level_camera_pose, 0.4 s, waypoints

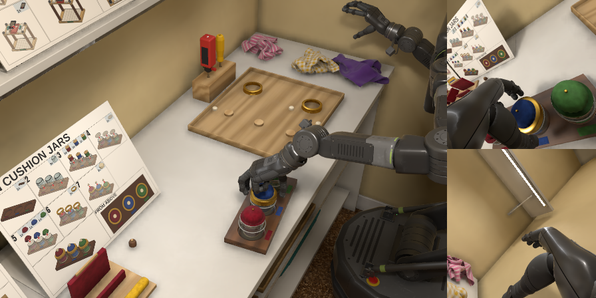R 467 842 1788, -70 41 59, -43 -90 11, 96, tips 15 -12 123, 21 106 124, 4 106 125, -13 107 122, -28 104 102. L 104 948 1002, 0 100 0, 98 0 -20, 79, tips 16 0 124, 23 -93 125, 6 -94 125, -10 -41 61, -21 -40 58. Base. Camera 1025, 0 63 78, 100 0 0
R617711697430541559457410511096t500500500i500500500m500500500r500500500l500500500 L526737501500600500598500480079t500500500i500500500m500500500r500500500l500500500 B500500500

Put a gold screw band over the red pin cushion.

L531723512500600500600500494085t499503500i500497500m501497500r500502504l500500502
